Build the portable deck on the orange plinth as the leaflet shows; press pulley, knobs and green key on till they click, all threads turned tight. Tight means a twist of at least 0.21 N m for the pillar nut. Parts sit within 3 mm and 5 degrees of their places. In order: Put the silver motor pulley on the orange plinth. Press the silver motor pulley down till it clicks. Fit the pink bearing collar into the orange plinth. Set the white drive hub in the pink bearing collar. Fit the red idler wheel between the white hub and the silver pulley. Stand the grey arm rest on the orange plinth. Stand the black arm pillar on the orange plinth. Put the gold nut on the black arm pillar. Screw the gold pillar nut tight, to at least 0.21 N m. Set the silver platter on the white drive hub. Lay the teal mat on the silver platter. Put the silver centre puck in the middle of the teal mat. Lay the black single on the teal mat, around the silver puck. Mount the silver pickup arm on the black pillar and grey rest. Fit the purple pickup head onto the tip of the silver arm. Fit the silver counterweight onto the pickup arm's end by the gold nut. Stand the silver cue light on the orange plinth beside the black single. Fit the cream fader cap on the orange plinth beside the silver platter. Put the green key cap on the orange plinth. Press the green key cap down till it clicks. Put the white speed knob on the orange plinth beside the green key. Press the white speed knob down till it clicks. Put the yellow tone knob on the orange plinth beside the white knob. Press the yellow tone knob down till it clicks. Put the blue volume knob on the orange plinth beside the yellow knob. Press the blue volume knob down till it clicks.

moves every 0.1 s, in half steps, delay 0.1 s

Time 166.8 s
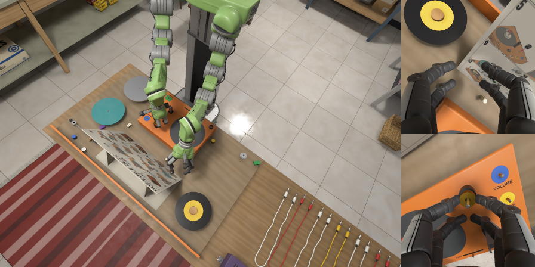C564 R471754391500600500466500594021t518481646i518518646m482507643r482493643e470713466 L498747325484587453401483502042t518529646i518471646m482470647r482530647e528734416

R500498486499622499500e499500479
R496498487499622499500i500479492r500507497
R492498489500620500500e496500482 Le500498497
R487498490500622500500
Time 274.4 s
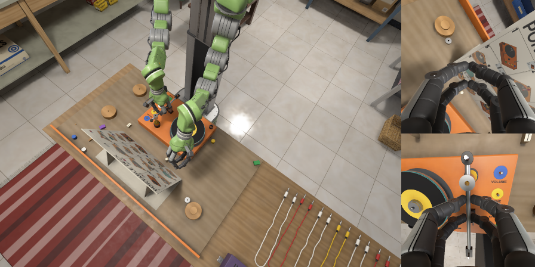C564 R474740399509599492422512562002t519492646i518510646m482510646r482491645e469699479 L496721323484587453408470476000t518507646i518494646m482494646r482507646e526711414

hold
hold
R500500503
R500504503500500503500
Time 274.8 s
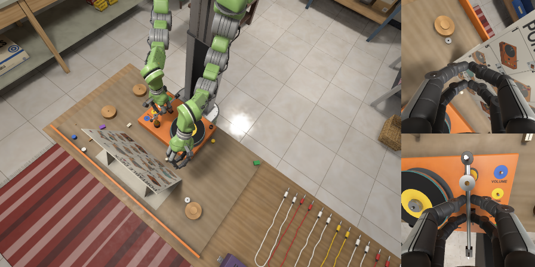C564 R474740399510599492422513562002t519492646i518510646m482510646r482491645e469699479 L495721324484587453408470477000t518507646i518494646m482494646r482507646e526711414

R500508503501500504500
R500510503501500504500
R500510503503500503500
R500510503
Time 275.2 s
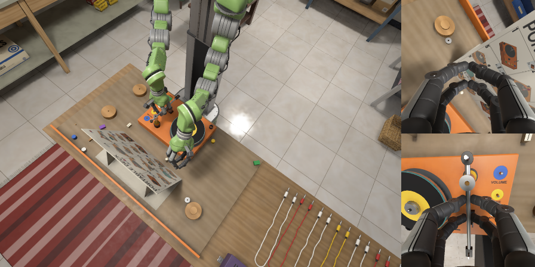C564 R474742399507600493422510562002t519492646i518510646m482510646r482491645e469699478 L496721324484587453408470476000t518507646i518494646m482494646r482507646e526711414

R500508503501498501500
R500508503
R500508503499500501500
R500508503
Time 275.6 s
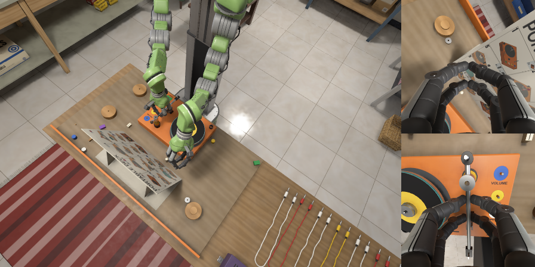C564 R474744399506600494422508561002t519492646i518510646m482510646r482491645e469700478 L495721324484587453408470476000t518507646i518494646m482494646r482507646e526711414

R500508503
R500508503
R500508503
R499506504
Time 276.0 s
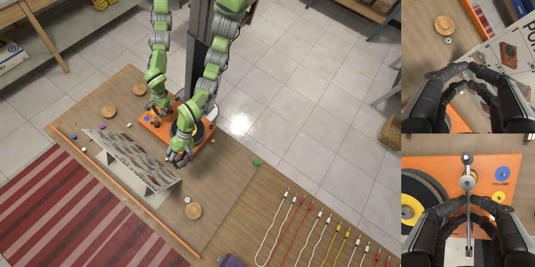C564 R474746399506600494422509562002t519492646i518510646m482510646r482491645e470701478 L495721324484587453408470476000t518507646i518494646m482494646r482507646e526711414

hold
hold
hold
R500500503
R500504503
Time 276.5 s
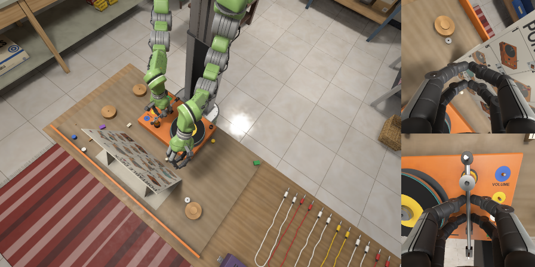C564 R474747399506600494422509562002t519492646i518510646m482510646r482491645e470702478 L495721324484587453408470476000t518507646i518494646m482494646r482507646e526711414

R500508503
R500510503
R500508503
R500508503
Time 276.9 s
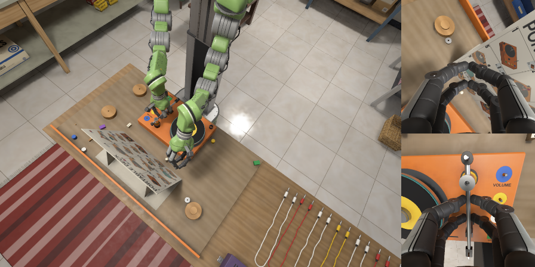C564 R474749399506600494422508562002t519492646i518510646m482510646r482491645e470703478 L495721324484587453408470476000t518507646i518494646m482494646r482507646e526711414

R499506504
Rt500512494m500478488r500516493
hold
R500498503
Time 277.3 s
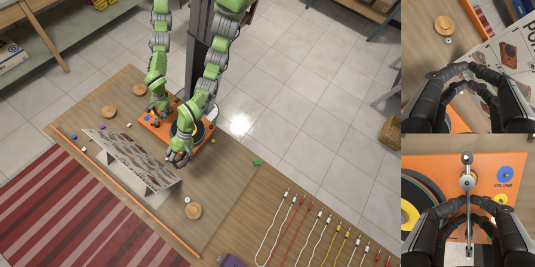C564 R474750399506600494422509562002t519492646i518510646m482509646r482491645e470704479 L495721324484587453408470476000t518507646i518494646m482494646r482507646e526711414

hold
Rt500506497i500488495m500489495r500508497
Rt500499500i500499500m500500501r500501500
Ri500501500m500501500r500499500
